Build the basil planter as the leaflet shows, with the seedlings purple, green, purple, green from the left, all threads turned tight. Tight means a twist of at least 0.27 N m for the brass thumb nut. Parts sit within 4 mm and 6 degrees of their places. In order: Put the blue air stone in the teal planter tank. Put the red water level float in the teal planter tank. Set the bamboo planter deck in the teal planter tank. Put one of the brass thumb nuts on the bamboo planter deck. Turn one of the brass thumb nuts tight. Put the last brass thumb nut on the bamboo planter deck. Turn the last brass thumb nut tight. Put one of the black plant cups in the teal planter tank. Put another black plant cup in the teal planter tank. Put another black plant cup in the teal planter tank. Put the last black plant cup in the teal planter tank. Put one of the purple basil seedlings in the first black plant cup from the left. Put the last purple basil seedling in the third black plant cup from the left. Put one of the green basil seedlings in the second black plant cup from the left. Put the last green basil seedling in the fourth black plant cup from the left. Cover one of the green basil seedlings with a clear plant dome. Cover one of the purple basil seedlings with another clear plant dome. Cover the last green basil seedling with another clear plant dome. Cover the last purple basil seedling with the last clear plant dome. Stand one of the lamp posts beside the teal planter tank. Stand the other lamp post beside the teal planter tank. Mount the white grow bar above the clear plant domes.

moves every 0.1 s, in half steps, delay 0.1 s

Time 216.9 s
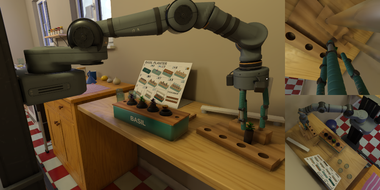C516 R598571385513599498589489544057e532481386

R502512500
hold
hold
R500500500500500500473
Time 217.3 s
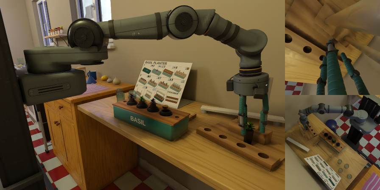C516 R599575385514599498589488543057e532484387

hold
hold
hold
hold
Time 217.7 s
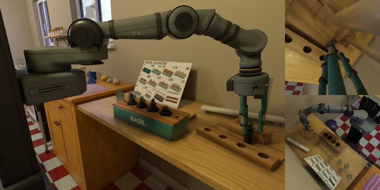C516 R599575385514599498589489543036e532484387

hold
hold
hold
R500482500
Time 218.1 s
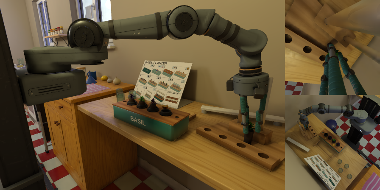C516 R599575385514599498589488543031e532484387

R496464502
R476458510
R452464521
R426468533500502500500e456402503
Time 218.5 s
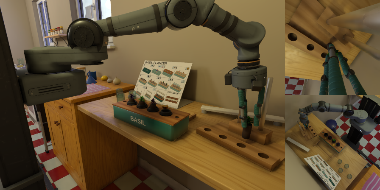C516 R596568386514599498589488543031e531477387

R410470539500504500500e448406507
R402470539500504502500e446412515
R402470541
R403472543500504504500
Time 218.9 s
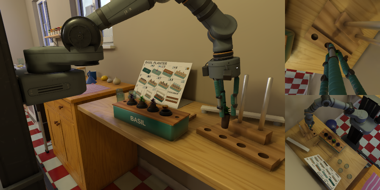C516 R577561395515599498590487541031e520456389

R402472541
R402470541500504504500
R402470541
R404472541500502504500
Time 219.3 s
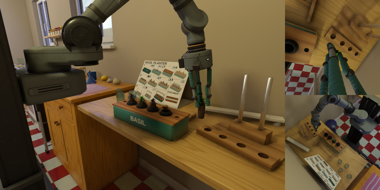C516 R554553405515599497591487539031e503438394

R404472541500502504500
R406472541500504504500
R410474539
R424486533500502504500
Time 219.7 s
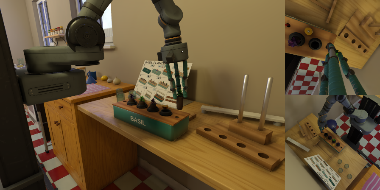C516 R535547414515599497592487537031e489429397

R444500525
R468514514500502502500
R486522508
R496516502
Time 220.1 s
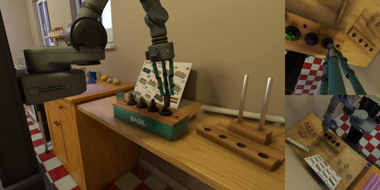C516 R527548417515599497593487536031e486428399

hold
hold
hold
hold
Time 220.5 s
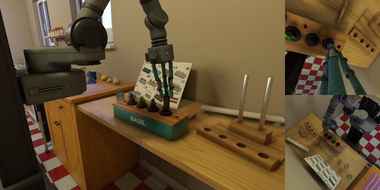C516 R526549417514599497593488536031e487428400

R498520500498500502500
R496542498
R498554500498500502500
R500556500
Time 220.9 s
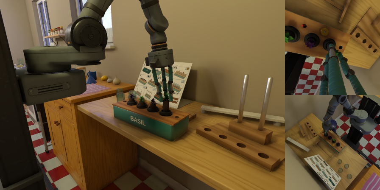C516 R526557417512599496593490536031e492432404

R500544500
R498528500
R500512500
hold
